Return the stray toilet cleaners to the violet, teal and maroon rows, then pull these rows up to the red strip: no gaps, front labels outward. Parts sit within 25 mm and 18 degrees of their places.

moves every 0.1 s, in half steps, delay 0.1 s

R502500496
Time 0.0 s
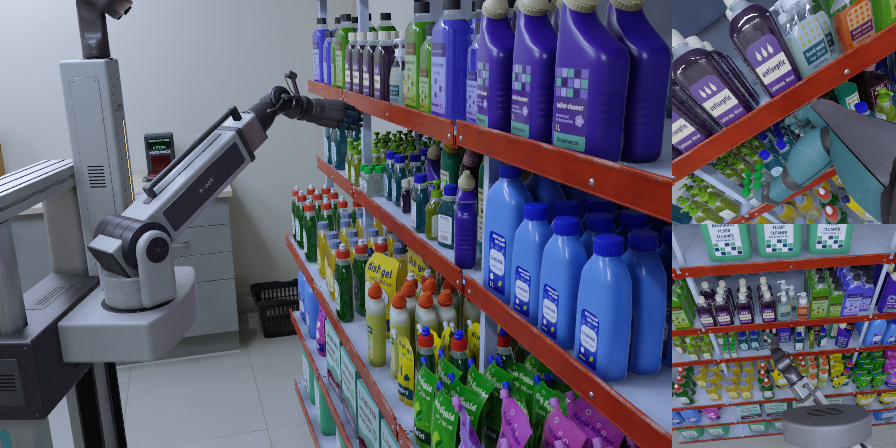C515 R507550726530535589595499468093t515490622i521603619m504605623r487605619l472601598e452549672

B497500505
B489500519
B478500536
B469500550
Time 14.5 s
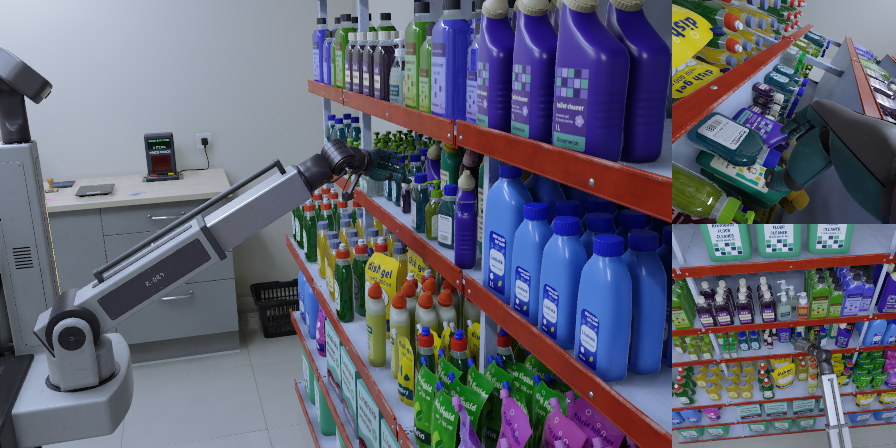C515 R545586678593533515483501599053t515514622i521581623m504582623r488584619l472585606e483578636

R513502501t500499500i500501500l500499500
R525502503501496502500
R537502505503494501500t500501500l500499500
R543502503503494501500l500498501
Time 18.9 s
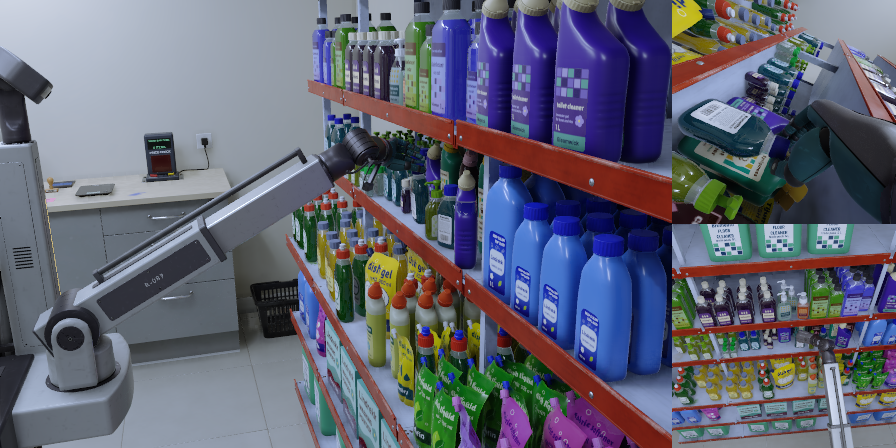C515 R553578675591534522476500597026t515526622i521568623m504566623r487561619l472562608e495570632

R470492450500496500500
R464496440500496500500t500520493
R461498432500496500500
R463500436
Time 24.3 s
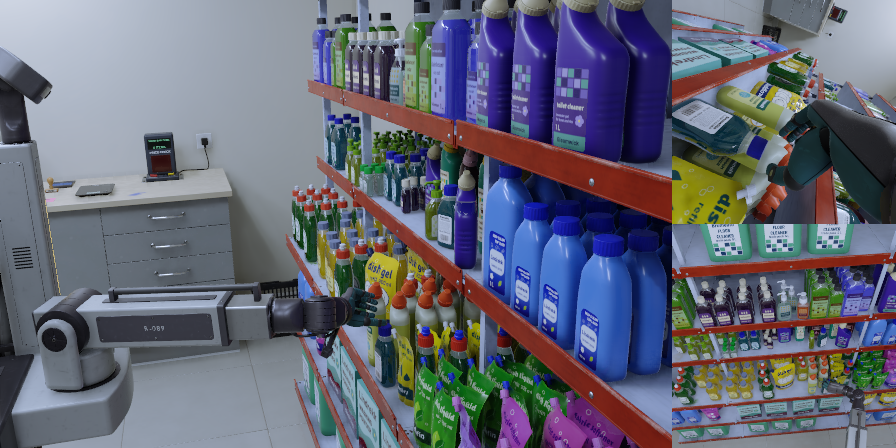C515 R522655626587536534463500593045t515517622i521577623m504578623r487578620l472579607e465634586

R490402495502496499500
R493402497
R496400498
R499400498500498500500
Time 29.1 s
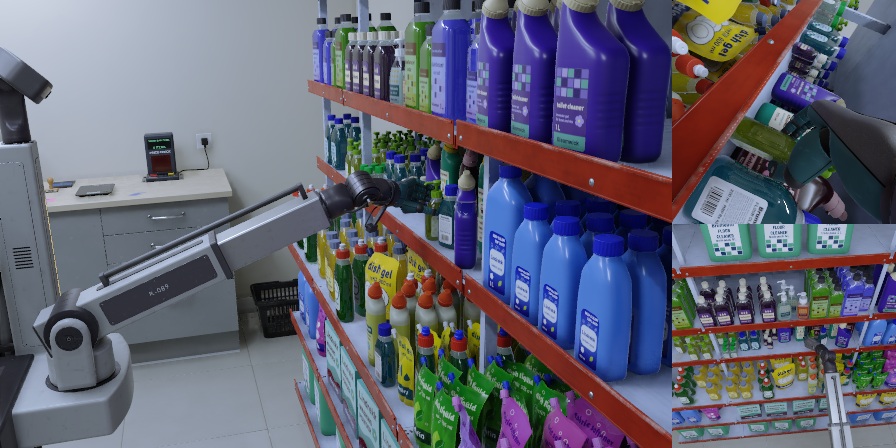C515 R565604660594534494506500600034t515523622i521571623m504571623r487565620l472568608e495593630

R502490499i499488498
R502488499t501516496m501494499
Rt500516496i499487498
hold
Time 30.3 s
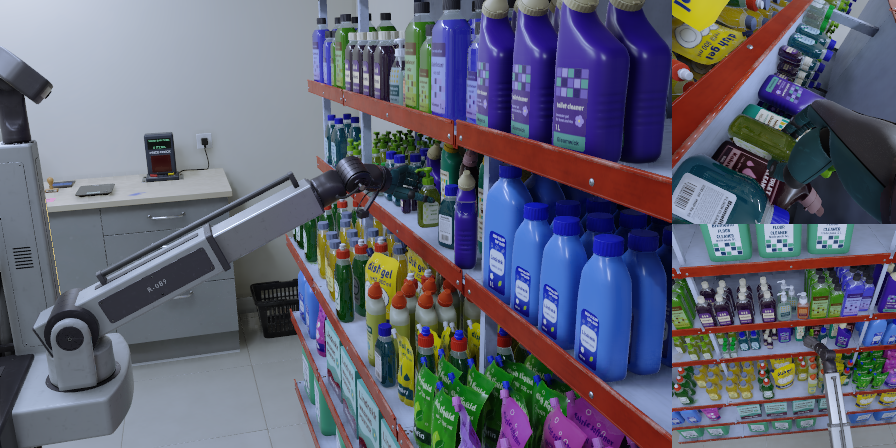C515 R557595662594534494506500600033t517523622i521571623m504571623r487565620l472567608e487585632

R432498509500498500500
R422498508
R424506508
R434516509
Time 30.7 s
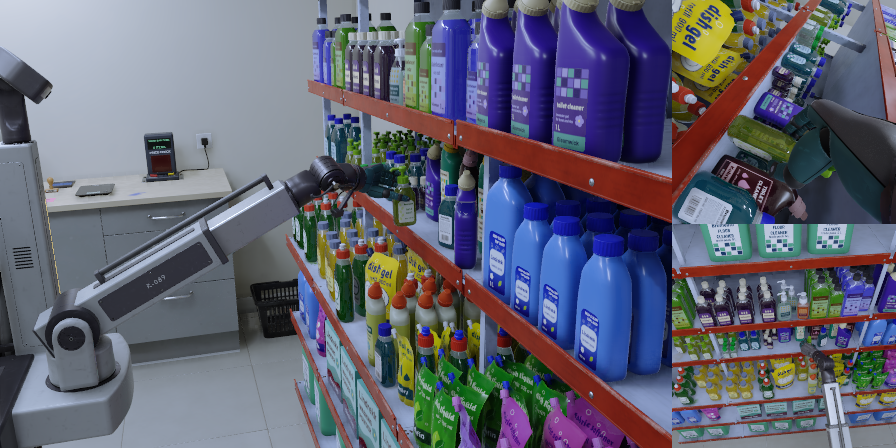C515 R538596665594534495505500600033t516523622i521571623m504571623r487565620l472567608e472586633

R443530511
R448546515500498500500
R449564521
R451574527
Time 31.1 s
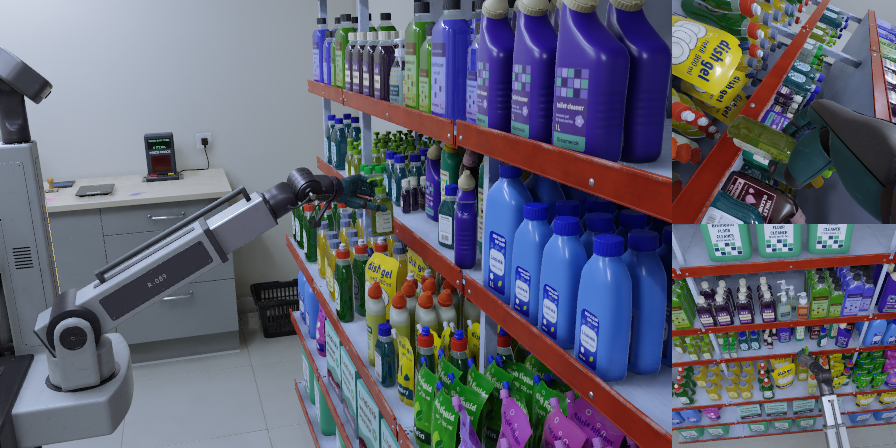C515 R526608669594533496505500600033t516523622i521571623m504571623r487565620l472567608e459596635

R455578529500498500500
R461582528
R473588520
R484594513
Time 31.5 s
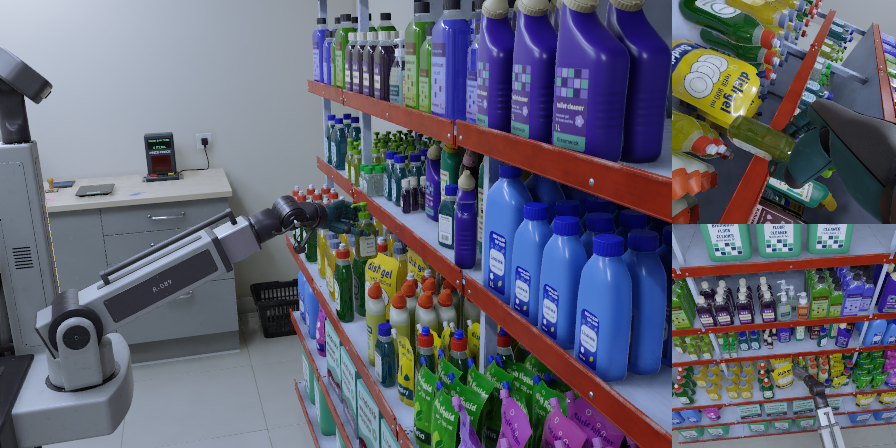C515 R519624674594533497504500600033t516523622i521571623m504571623r487565620l472567608e450613639

R493598507
R499600503
R504598500
R506600498
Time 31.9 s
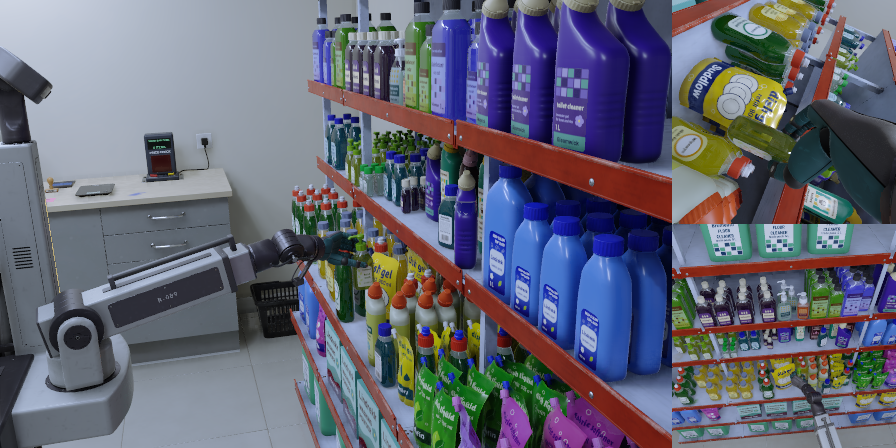C515 R518647676594533497504499600033t516523622i521571623m504571623r487565620l472567608e449631640

R507600496
R507598496
R505594497
R502588496
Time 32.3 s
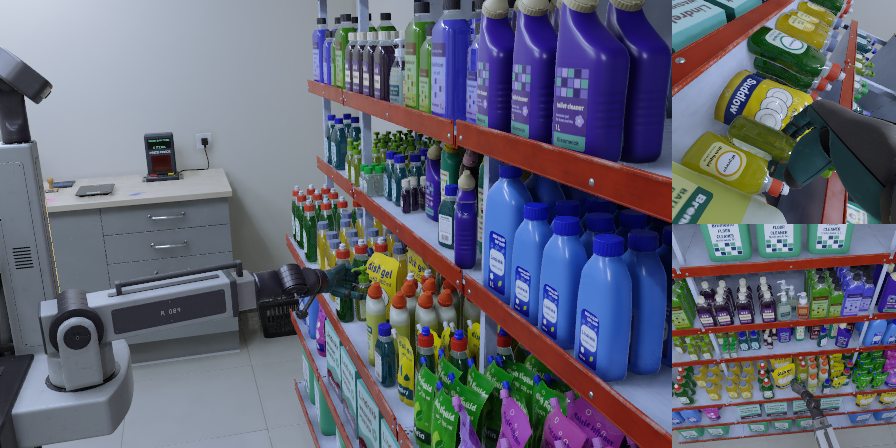C515 R519671676594533497504500600033t516523622i521571623m504571623r487565620l472567608e449649639

R498574494
R496560493
R495546496
R496532498
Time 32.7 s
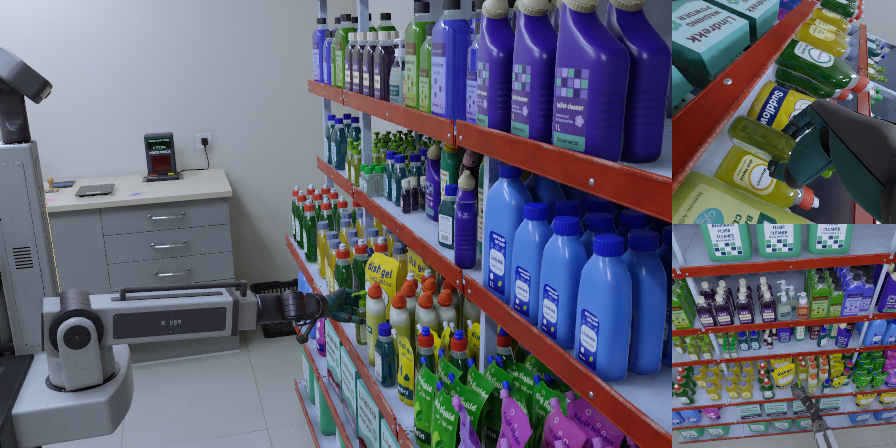C515 R519683675594533497504500600033t516523622i521571623m504571623r487565620l472567608e449660639

R496516498
R499506498t499512497i500491499m500496499
Rt500504499i500497499m500498499
Rt501500500i500501500m500501500
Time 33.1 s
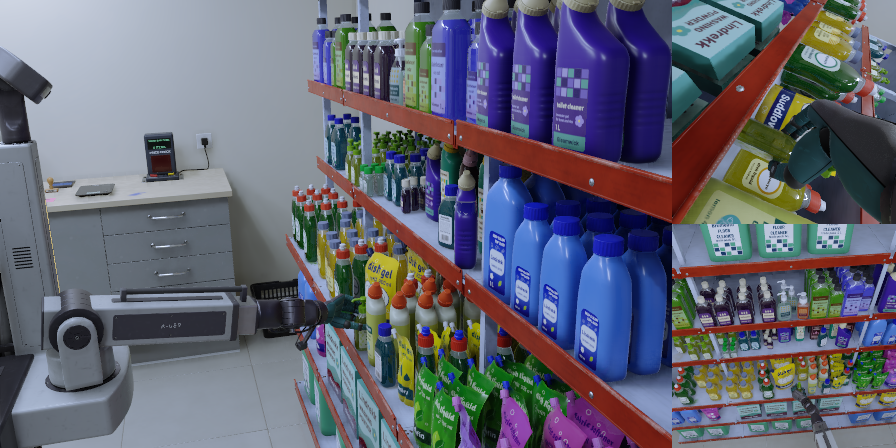C515 R518685675594533497504500600035t515521622i521571623m504571623r487565620l472567608e449662639

Rt501500500r500501500l500501500
Rt501500500i500501500m500501500l500502500
R502500499t501500500i500501500m500501500r500502500
Rt501497500i500503500m500503500r500504500l500504500
Rt500493500i500507500m500506500r500509500l501506500
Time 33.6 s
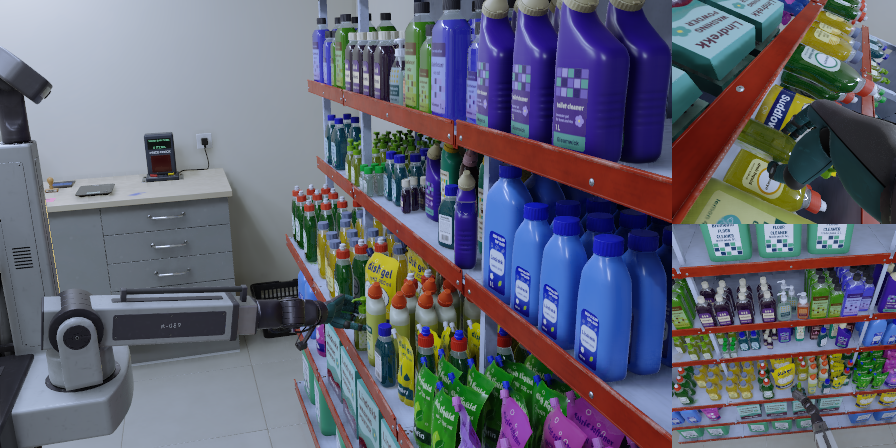C515 R518685675594533497504500600039t516520622i521574623m504573623r487567620l472569608e449662639

Rt500493500i500508500m500507500r500513500l500513499
Rt499496500i500505500r500511500
hold
hold
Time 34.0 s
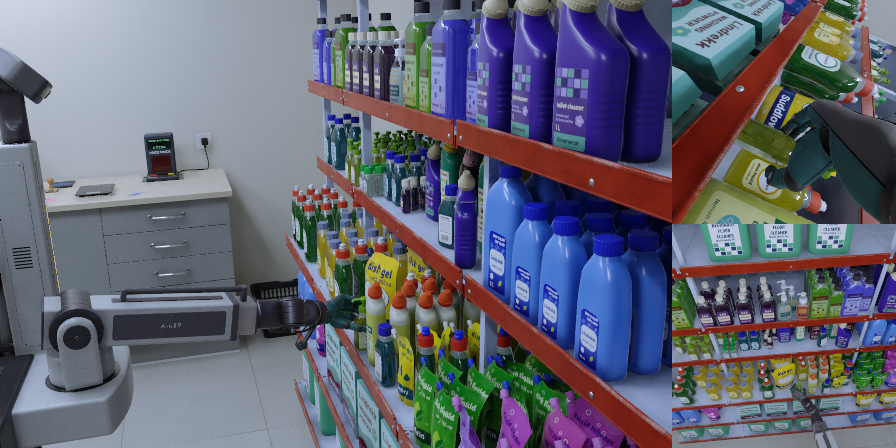C515 R518685675594533497504500600051t515514622i521581623m504580623r487580620l472581607e449662639

Rt500501500l500501500
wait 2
R489478498500498500500
R477454498500496500500t500499500m500501500l500501500
R483440499
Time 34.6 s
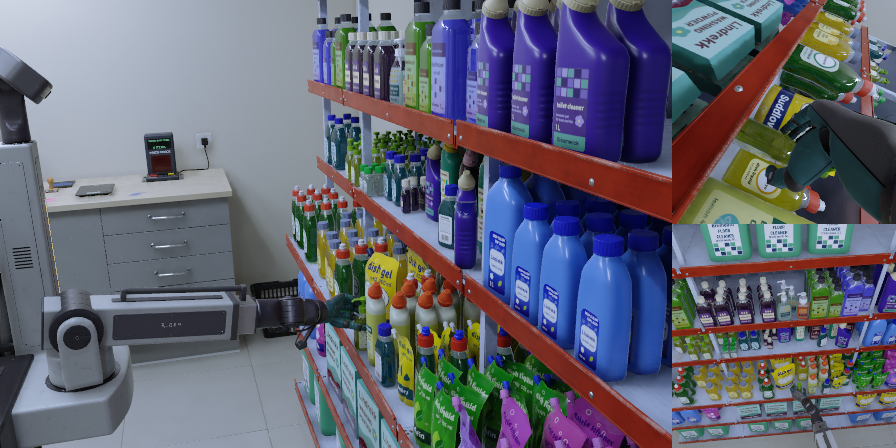C515 R515680675594533498502500600051t515515622i521581623m504581623r487581620l472582606e446658638

R493432500500498500500i500501500m500501500r500501500l500501500
R499418503499498498500l500501500
R502408503500498496500t500499500i500502500m500501500r500502500l500502500
R500404504
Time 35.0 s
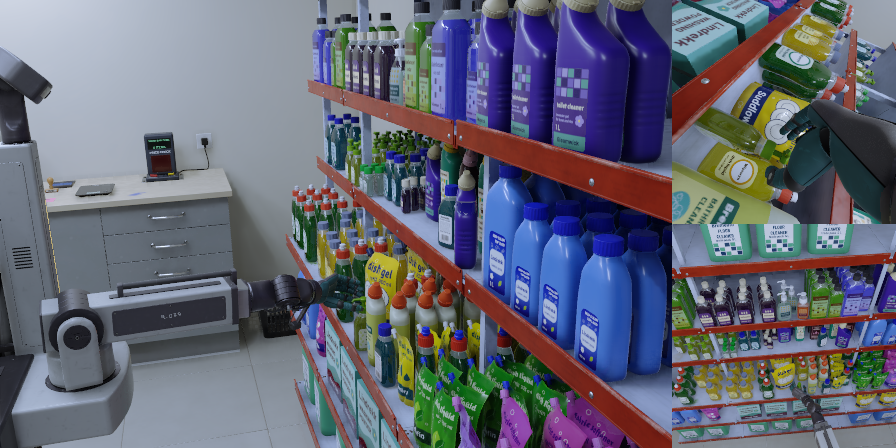C515 R514665675595533499501501600052t515514622i521581623m504581623r487582620l472583606e445644638

R495402503501502497500t500498500m500502500r500502500
R491400501
R488402500501502494500t500498500i500501500m500502500r500502500l500501500
R486402497501502494500
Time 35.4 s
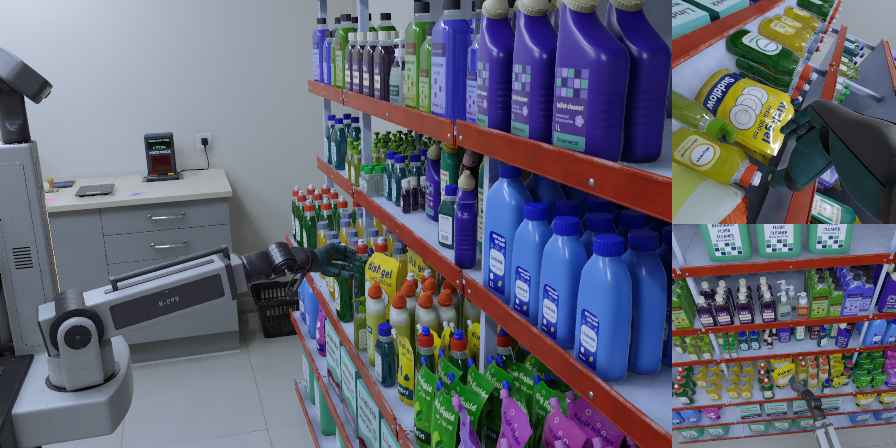C515 R512643676595531498502500600056t515512622i521583623m504583623r487584620l472584606e443627639

R484404494501502494500t500498500i500502500l500502499
R487402494500502496500t500499500m500501500
R494402494500504496500t500498500i500502500m500502500r500501500
R504402495t500499500
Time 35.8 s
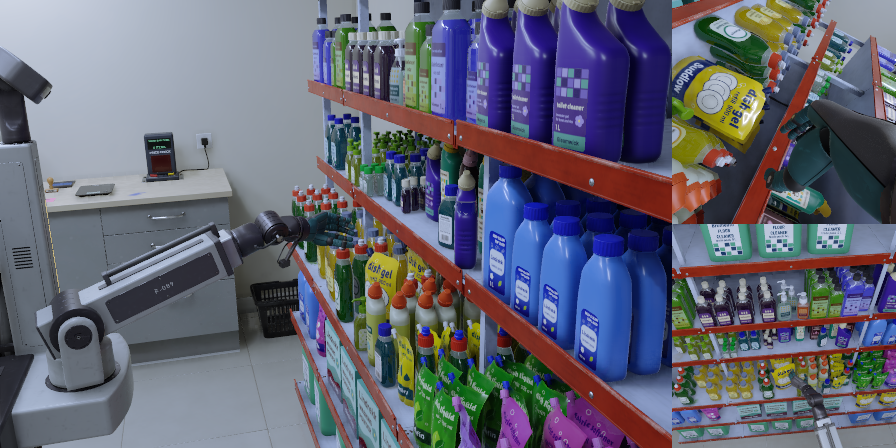C515 R509621675596528497504500600059t515511622i521585623m504584623r487585620l472586605e440610639

R512404497501504497500t500498500i500502500m500502500r500503500l500502499
R523412499501508494500
R532422501499508491500t500498500i500502500m500502500l500502499
R540434500499510491500t500496500i500503500m500504500r500503500l500503499
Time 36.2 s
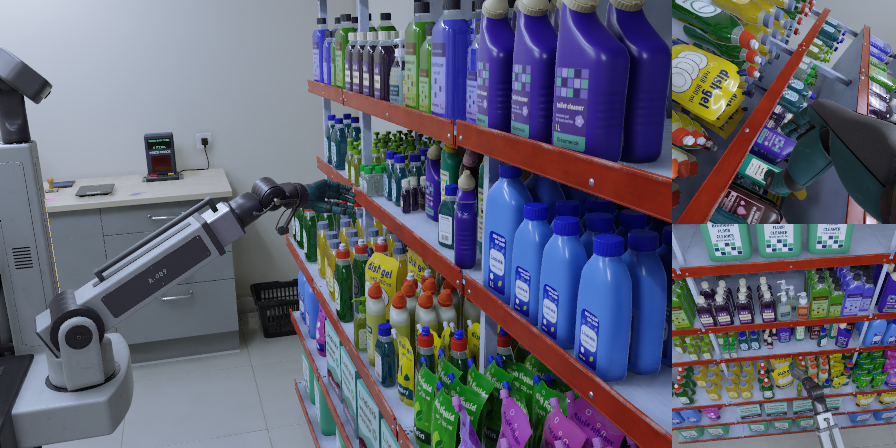C515 R513598674597524491509500600063t515509622i521587623m504587623r487587620l472588605e443594641

R547444498499512491500t500498500i500502500m500502500r501502500l500501500
R553450501498512489500t500495500i500504499m500505500r501505500l500504499
R557456504499512487500t500498500i500501500m500502500r500502500l500501500
R561464506499512487500t500495500i500504499m500504500r500504500l500504498
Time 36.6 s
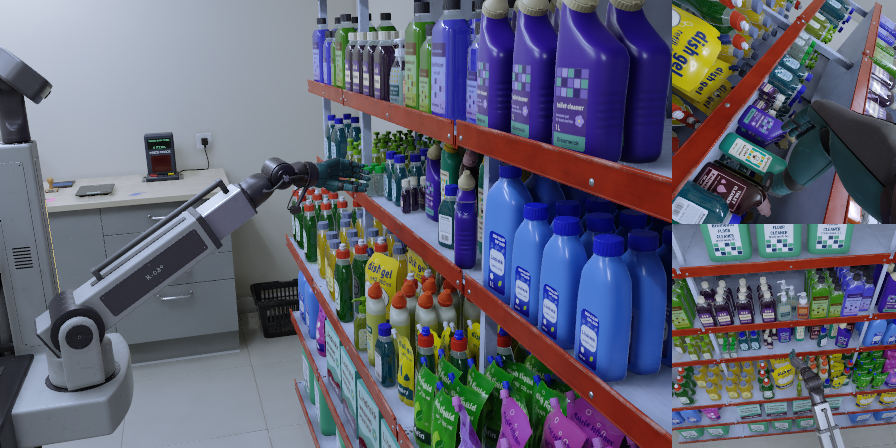C515 R524586675597516482518500598071t515504622i521590623m504591623r488591620l472591603e452586646

R561474506498510489500t500499500i500501500m500501500r500501500l500501500
R563480509498506489500t500496500i500505499m500504500r500504500l500504498
R570484512498504489500t500499500i500502500m500502500r500502500l500501500
R578490514499504491500t501495500i500504499m500505500r500505500l500503498
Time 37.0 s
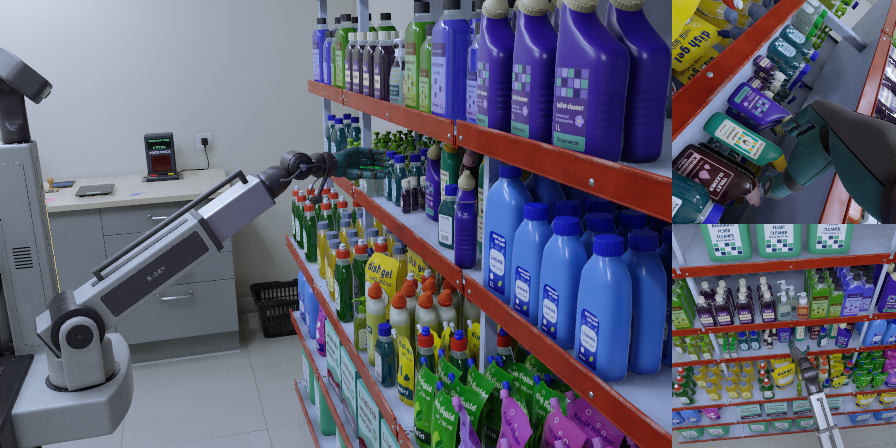C515 R538580677597508476524500597078t514501622i521594622m504594623r488595620l472594602e464584652

R585494517498504494500t501494500i500505499m500505500r500505500l500504498
R587496517500502496500
R584498515t500497500l500502499
R573500510
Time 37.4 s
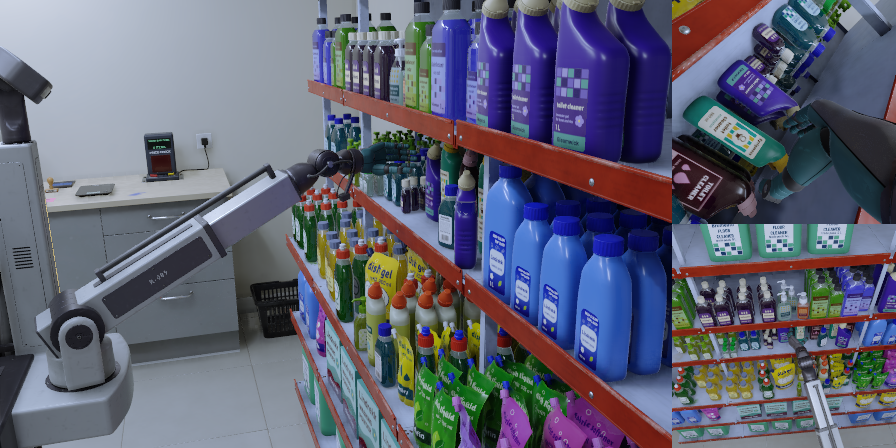C515 R555579681597505474526500597087t515496622i521598621m504599623r487599620l472598600e481584657

R558500505
R533502503
hold
hold
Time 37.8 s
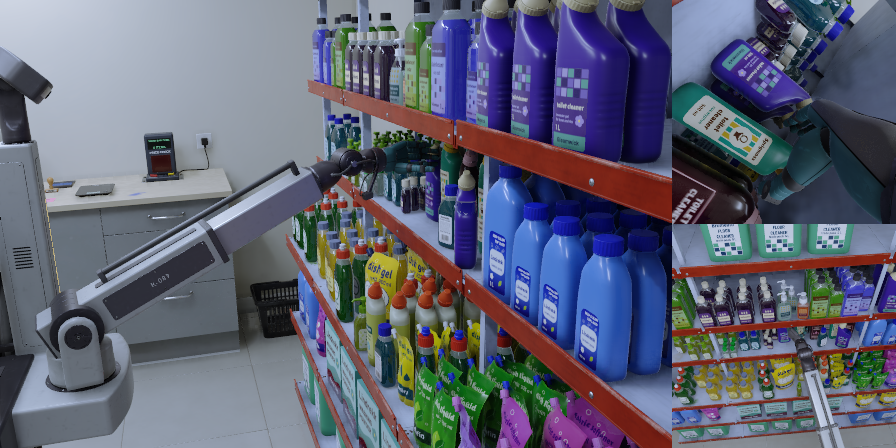C515 R565579682597505475525500597088t515495622i521599621m504599623r487600620l472598600e489584658

hold
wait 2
R501498497
R501498494
hold
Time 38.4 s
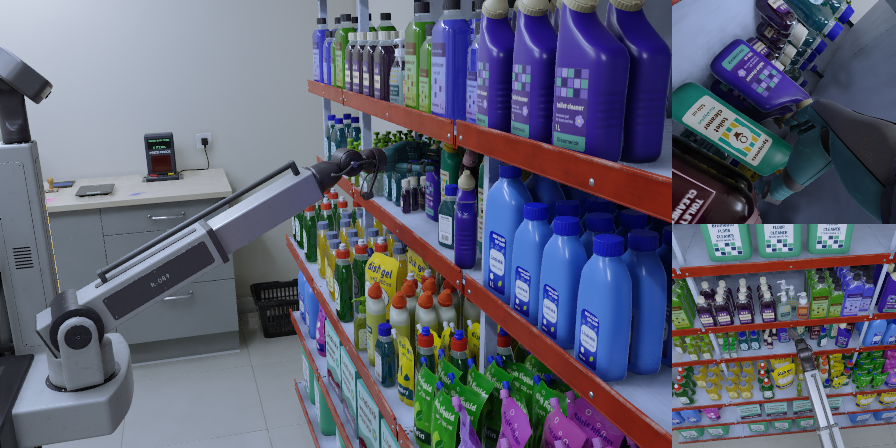C515 R565579682597505475525500597088t515495622i521599621m504599623r487600620l472598600e489583658

hold
hold
R519500500
R536500500
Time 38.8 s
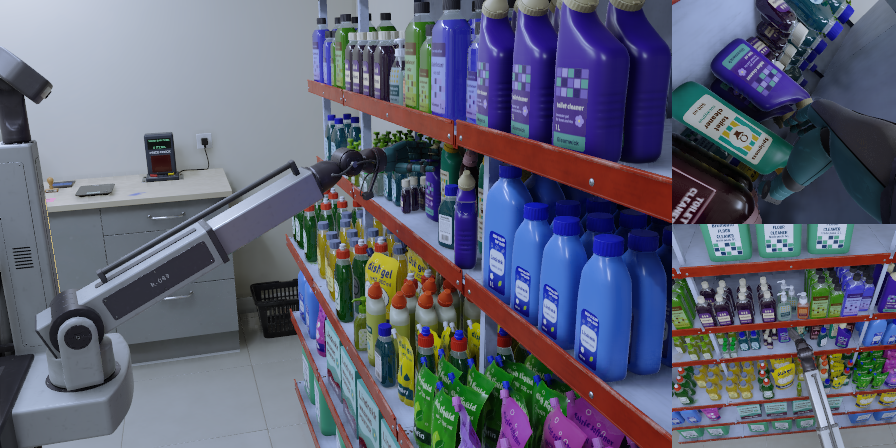C515 R566579682597505475525500597088t515495622i521599621m504599623r487600620l472598600e490583658

R544502498498502501500
R542502494
R535500492
R528500489
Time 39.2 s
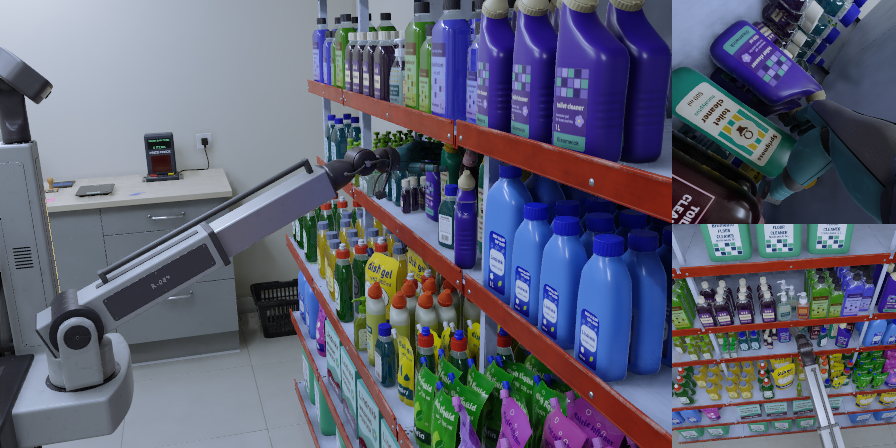C515 R575579682596505474526501596088t515495622i521599621m504599623r487600620l472598600e499583658

R516500492
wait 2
Rt500501500i500498501m500499500l500499501
Rt500504500i500495501m500496500r500496500l500496502
hold
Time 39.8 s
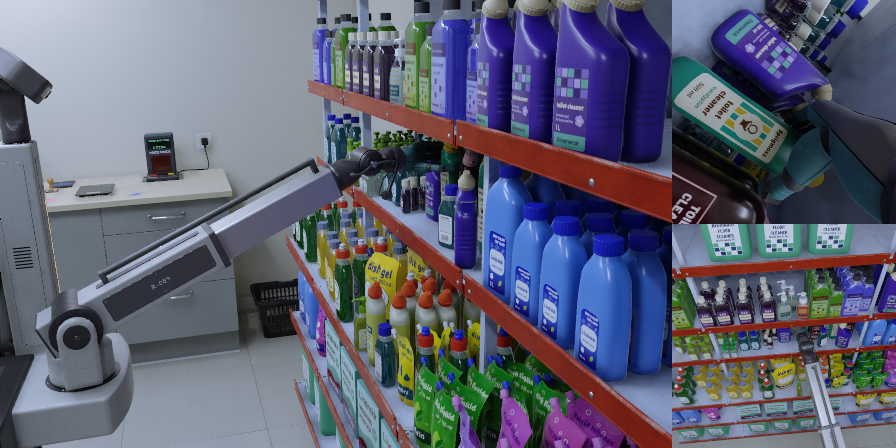C515 R577579681596505474526501596087t515496622i521598621m504599623r487600620l472597601e500583658

Rt500504500m500496500l500496502
Rt500504500i500498501m500496500r500497500l500496502
Rt500504500i500496501m500496500r500497500l500496502
Rt500504500i500492501m500496500r500497500l500496502
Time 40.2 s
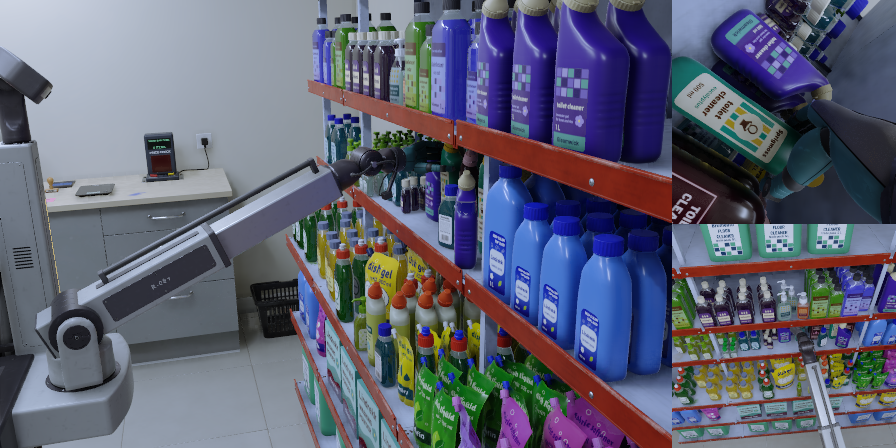C515 R577579681596505474526501596078t515501622i521593622m504593623r488595620l472592603e500583658

Rt500504500i500490501m500496500r500497500l500496501
Rt500504500i500497501m500496500r500497500l500496501
Rt500504500m500495500r500497500
Rt500498500m500495500r500497500l500501500
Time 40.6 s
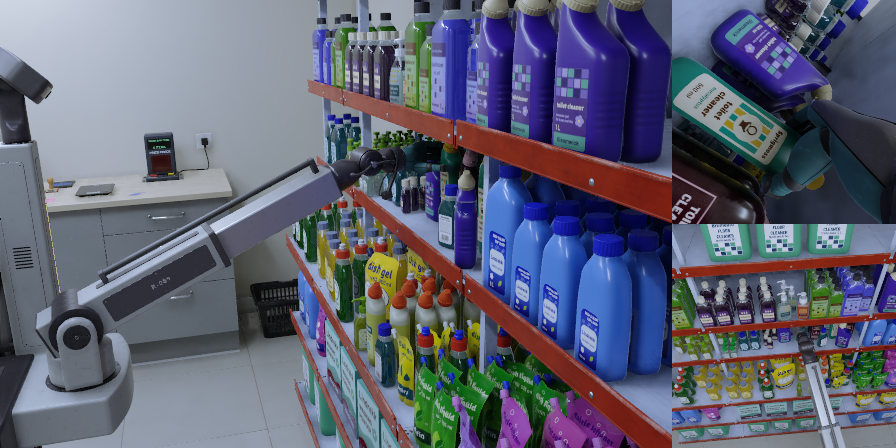C515 R577579681596505474526501596068t515505622i521588623m504588623r488591620l472586605e500583658

Ri499500500m500495500r500497500
Rm500495500r500496500l500501500
Rt500501500m500499500r500496500l500497501
Rt500513500i500494501m500497500r500494500l500495502
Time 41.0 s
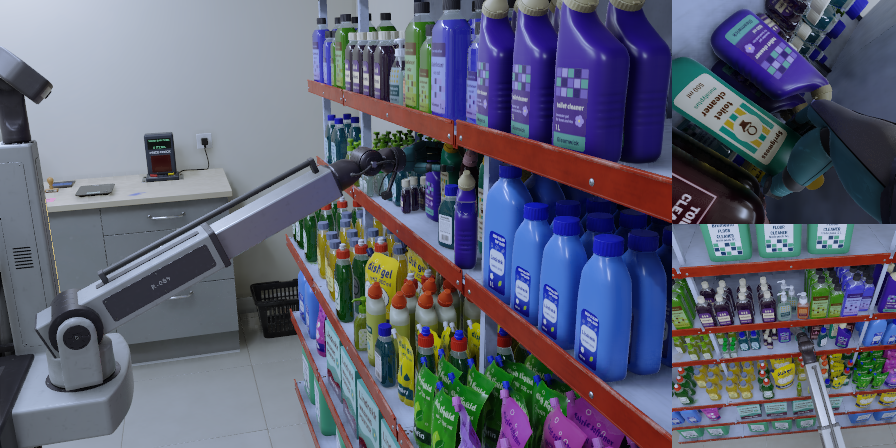C515 R577579681596505474526501597068t515503622i521589623m504584623r488587620l472588605e500583658

Rt501525498i500488501m501494499
Rt502532495i500483501m501491498
R502494499m500490498r500496499
R502488499t502532494i500482500m500488498l500497501
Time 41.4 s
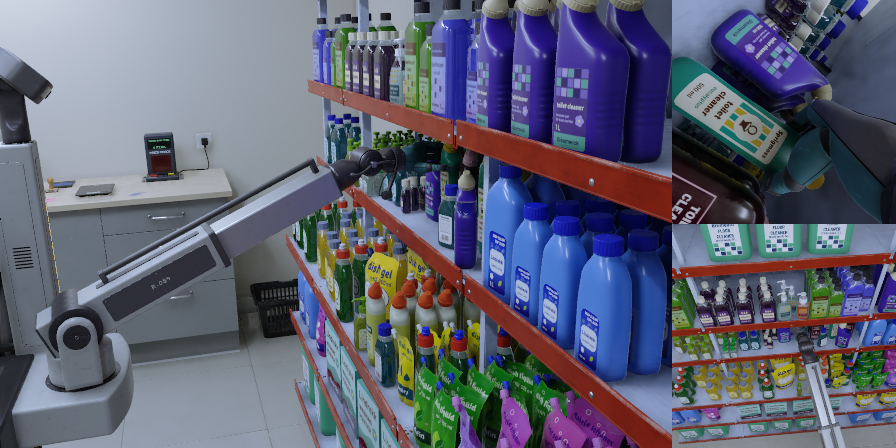C515 R577579681596505474526501596063t516507623i521586623m504583623r488583620l472583606e500583658

R501488497r500496500
Rt499532493r500496500
hold
hold
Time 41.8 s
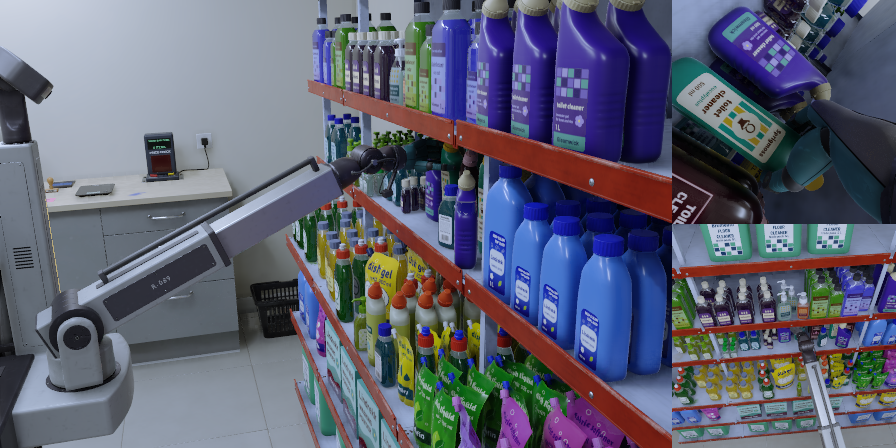C515 R577578681596506474526501596062t519507623i522586623m504582623r488581619l472580607e501582658

R488492500t496532493m500490498
R476490506
R454490513
R437492520
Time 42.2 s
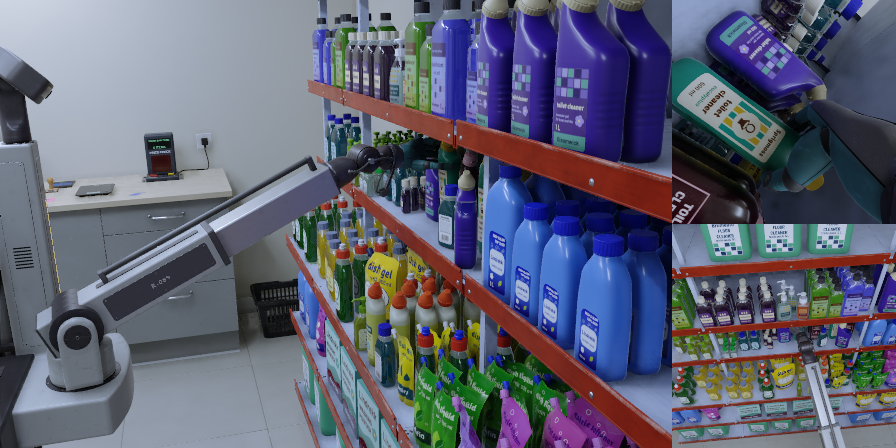C515 R571577683596505474526501597062t518508623i522586623m504583623r488581619l472580607e495581660

R429492522502502499500
R429490522
R434480516t496531493r501496500
R443470511
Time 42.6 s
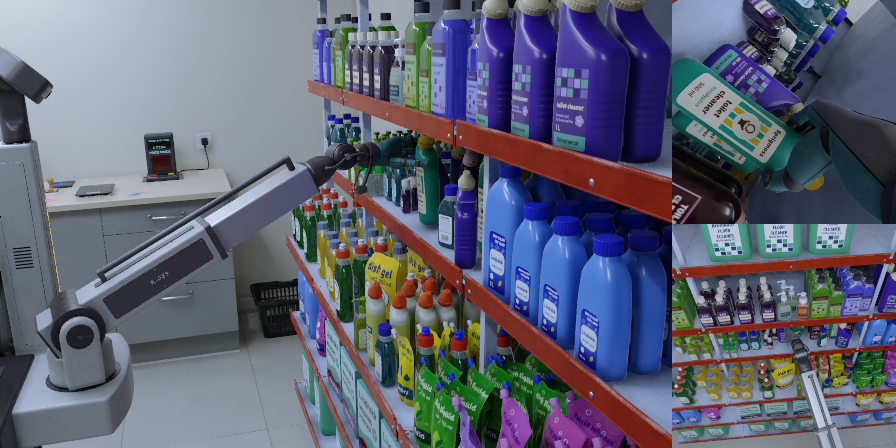C515 R557576688596505473527500596062t518508623i522586623m504583623r488581619l472580607e480580664

R448474508
R444484505
R433490503498502501500
R424496504t495531493
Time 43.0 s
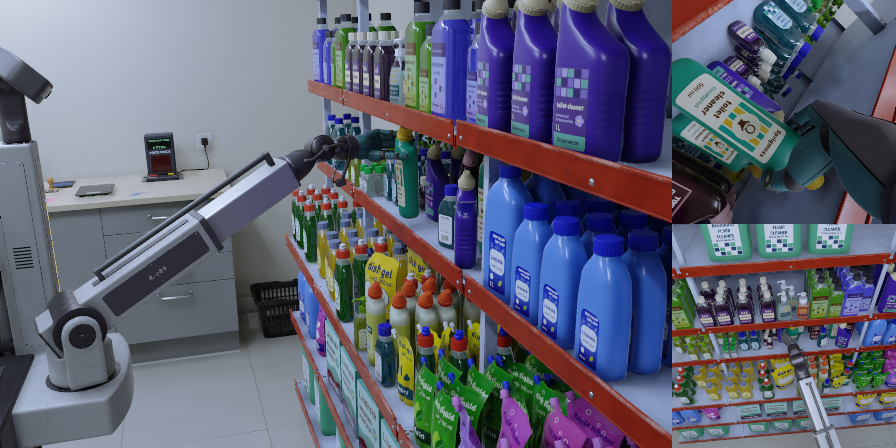C515 R544572689596505473527500596062t517508623i522586623m504583623r488582620l472580607e468577665

R427502502
R435508502
R446526504499502503500
R452542510
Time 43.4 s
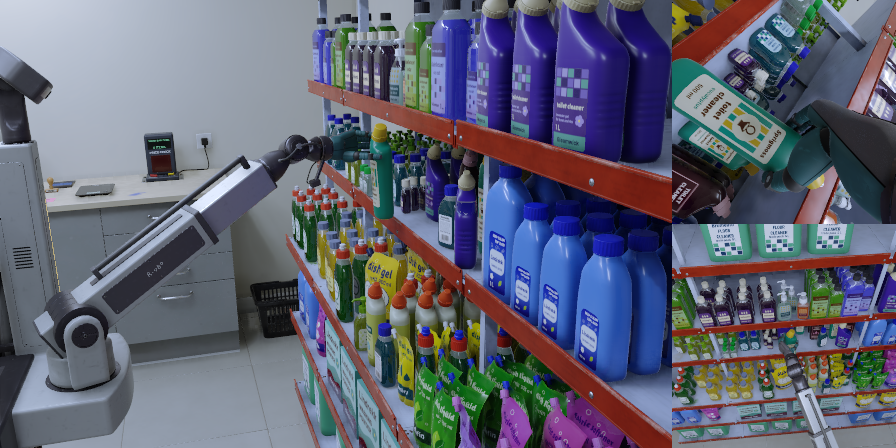C515 R528573691596505472528501596062t516508623i522586623m504583623r488582620l472580607e454580666

R452558517
R449570524501502502500
R453576526
R461580525499502503500
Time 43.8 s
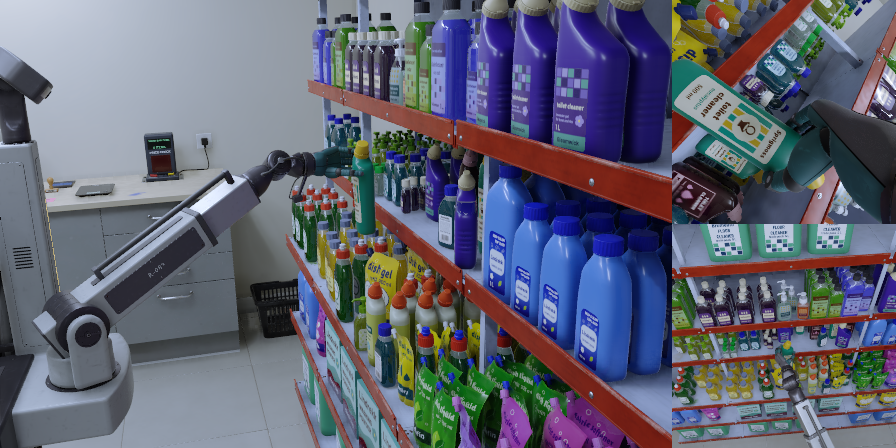C515 R516590696595507471529501596062t516508623i522586623m504583623r488582620l472580607e443594670

R473588517
R485594510498502501500
R493596504
R500596500
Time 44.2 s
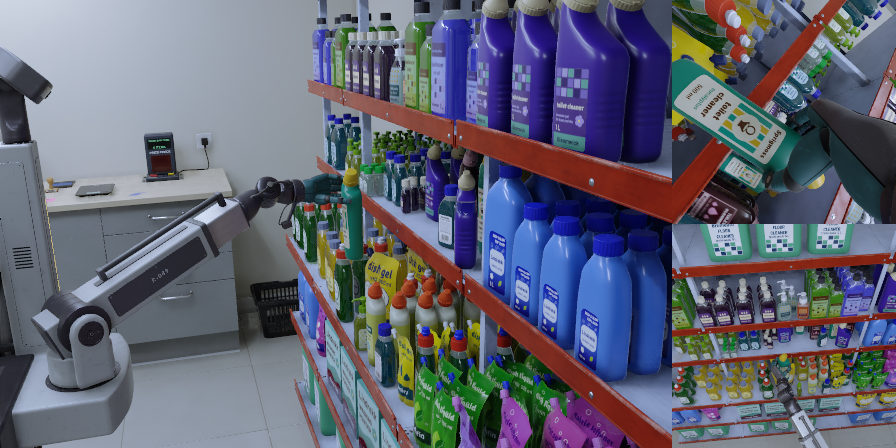C515 R511608699595507470530502595062t516508623i522586623m504583623r488582620l472580607e438611672

R504598495
R507598493
R508598495
R509596496
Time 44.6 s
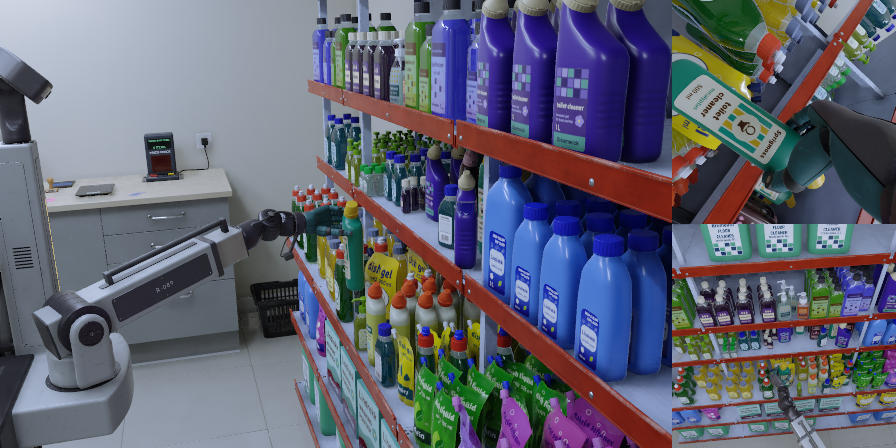C515 R512631699595507470530502595062t516508623i522586623m504583623r488582620l472580607e438630671

R505592497
R503586498
R499572498
R496558500
